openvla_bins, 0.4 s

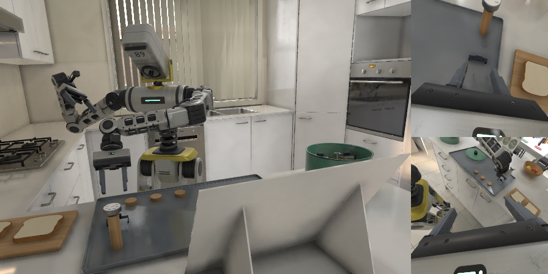R -527 -131 1170, 68 63 -37, -34 -17 -92, 110. L -280 158 830, 20 88 -42, -96 10 -26, 52. Base. Camera 430, -4 -97 -23

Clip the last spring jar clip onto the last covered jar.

128 128 128 128 128 128 255 133 143 121 128 128 127 120 128 128 128
